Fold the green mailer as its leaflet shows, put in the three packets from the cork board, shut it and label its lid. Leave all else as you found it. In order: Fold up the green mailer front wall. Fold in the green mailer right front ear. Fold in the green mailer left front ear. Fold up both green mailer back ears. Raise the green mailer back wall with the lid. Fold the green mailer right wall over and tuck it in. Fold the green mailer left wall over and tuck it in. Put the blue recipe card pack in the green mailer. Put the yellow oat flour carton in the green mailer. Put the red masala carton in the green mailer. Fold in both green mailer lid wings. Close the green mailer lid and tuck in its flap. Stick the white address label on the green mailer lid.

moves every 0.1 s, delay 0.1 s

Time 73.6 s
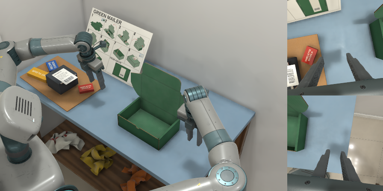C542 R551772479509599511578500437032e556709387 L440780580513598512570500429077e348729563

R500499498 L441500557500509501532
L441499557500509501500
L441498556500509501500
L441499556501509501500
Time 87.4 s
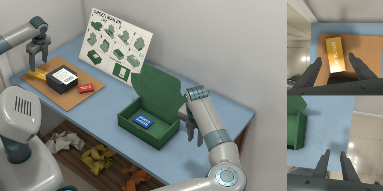C542 R551772478509599510578499437032e556710387 L361792624478597511549501587081e321730551

L499503500501500500500
hold
hold
hold
L500499499
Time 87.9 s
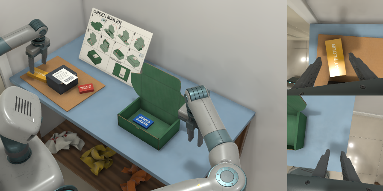C542 R551772478509599510578499437032e556710387 L361793624478597512549500587081e320730551

hold
L501499498
hold
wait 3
L500510499
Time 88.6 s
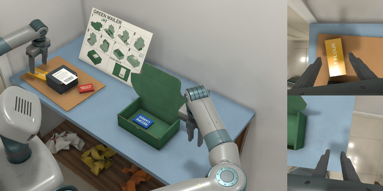C542 R551772478509599510578499437032e556710387 L361794624478597512549500587081e320730551

L500522499
L500530499
L500530499
Re500502502 L500522499e503500502
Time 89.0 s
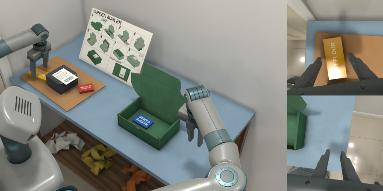C542 R551772478509599510578499437032e556710387 L361802624478597512549501587081e321732551

Re499497503 L500514499501500500497
L500505499501500500496
L499502498500500500497
hold
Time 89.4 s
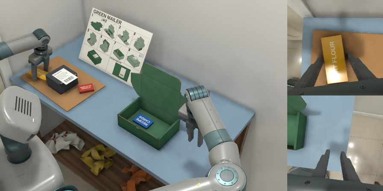C542 R551772478509599510578499437032e556709387 L361806624478597512549500587075e321731551

L500499499500500500497
hold
L500498499500500500497
hold
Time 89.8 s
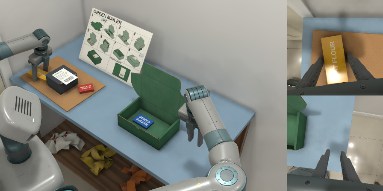C542 R551772478509599510578499437032e556709387 L361807624478597512549500587069e321731551

L500498499500500500497
hold
L500498499501500500497
hold
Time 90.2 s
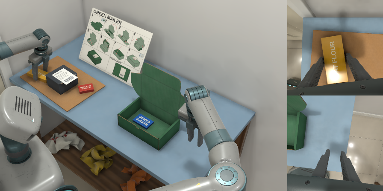C542 R551772478509599510578499437032e556709387 L361806624478597512549501587063e321731551

L500498498500500500497
hold
L500499499500500500497
hold
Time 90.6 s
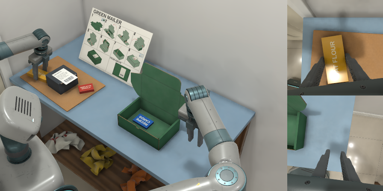C542 R551772478509599510578499437032e556709387 L361806624478597512549500587058e321731551

L500499499500500500497
hold
L500498499
L500492499
L500482499
L500462499
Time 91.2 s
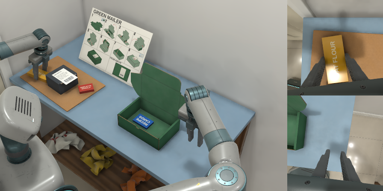C542 R551772478509599510578499437032e556709387 L361806624478597512549501587057e321731551

L501443497
L510432492500504500500
L522434484500510500500
L540452473500519500500
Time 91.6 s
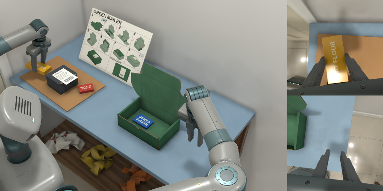C542 R551772478509599510578499437032e556709387 L363787623479597512551500586057e321729551

L555473464499528500500
L564490458499533500500
Re500502502 L568498455498535500500e516498509
L570501454498535500500
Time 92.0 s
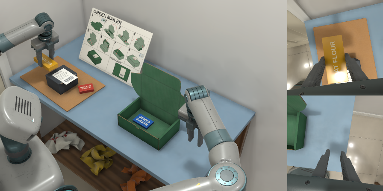C542 R551772478509599510578499437032e556709387 L379778614483597518572500569057e323728552

L571501454498535500500
L571501453498535499500
L571501453497535499500
L571501452497535499500e539500515
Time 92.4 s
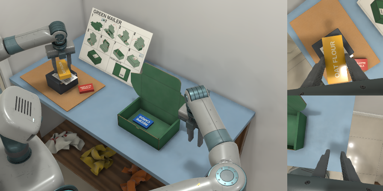C542 R551772478509599510578499437032e556709387 L402778599490597522594502534057e330728556

L571502452498535500500e543498516
L570501452498535500500
L570500452498535499500
L569500452498535499500
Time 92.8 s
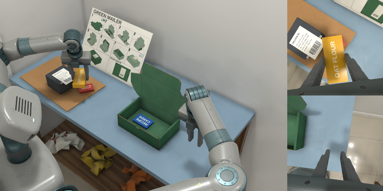C542 R551772478509599510578499437032e556709387 L430779581501598521599502488057e348727563

L569500452498535499500
L570500452498534499500e559501509
L570501452499532499500e563501507
Re500501502 L569502452500522499500e568500503
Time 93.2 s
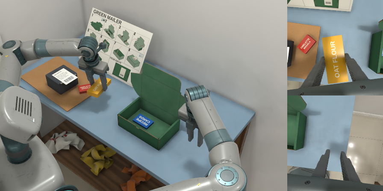C542 R551772478509599510578499437032e556709387 L454780565509598517586501449057e368728566

L568503453501512499500e574500499
L567504453501504498500
L567504454501501498500
L567504454502500498500
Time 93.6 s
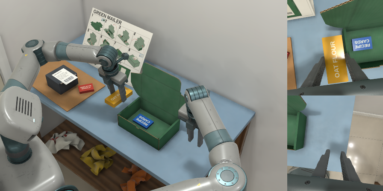C542 R551772478509599510578499437032e556710387 L475781551512598516577501437057e386728566

L567505454502500498500
L567505453502500498500e576501475
L565504455e571501472
L558503460501500498500e562501472
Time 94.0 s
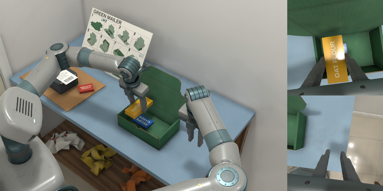C542 R551772478509599510578499437032e556709387 L498783536514597518577501437057e413729560

L547502467501500498500e548502475
L529501479501500498500e531502483
L513500490e514502492
Le504501498
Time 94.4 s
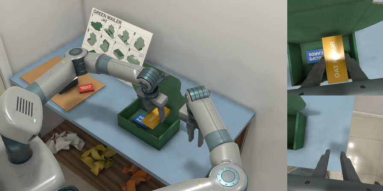C542 R551772478509599510578500437032e556709387 L516785524515597519577501437057e432729551

hold
hold
hold
hold
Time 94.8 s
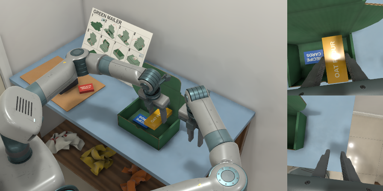C542 R551772478509599510578499437032e556709387 L517785524516597519577500437057e432729551

hold
L498498500
hold
hold
L499499500
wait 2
L499508500
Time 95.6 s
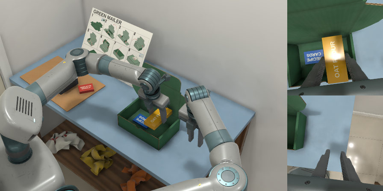C542 R551772478509599510578500437032e556709387 L516785524516597519577500437057e432729551

L499519500
L498533500
L498541500
L499543500
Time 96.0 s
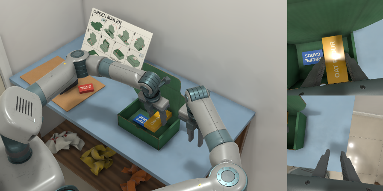C542 R551772478509599510578500437032e556709387 L516790524516597519577500437057e431732551

L499540500
L499532499e500518498
L499522499e501512498
L499511499e501505499
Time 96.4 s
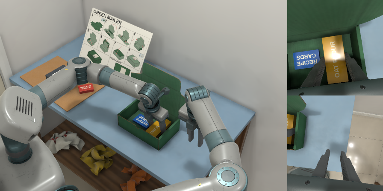C542 R551772478509599510578500437032e556709387 L516805524515597519577500437057e431740551

L499505499500500500509
hold
L499500500
hold
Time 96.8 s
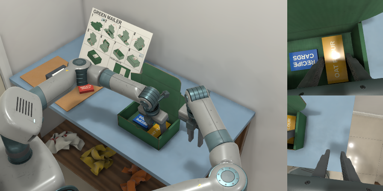C542 R551772478509599510578500437032e556709387 L516808524515597519577500437066e431742551

hold
hold
L499484499
L499468499
L499450500
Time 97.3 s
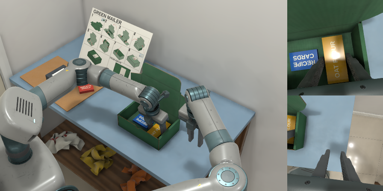C542 R551772478509599510578499437032e556709387 L516807524515597519577500437066e431741551

L495442502
L476452515
L454468530499499501500e455483524
L436482541e437490530
